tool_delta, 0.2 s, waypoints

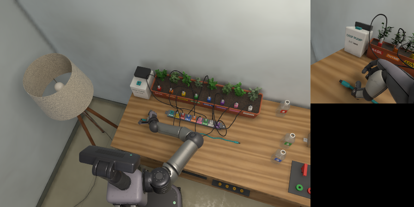R -288 1593 702, -53 83 18, 32 0 95, 15, tips 14 20 90, 14 59 92, 6 37 62, -8 34 56. Base. Camera 2460, -13 89 45, 99 15 0

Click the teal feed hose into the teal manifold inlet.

R492499531500499500499t500500500i501501500m500500499r500500499 B500500500
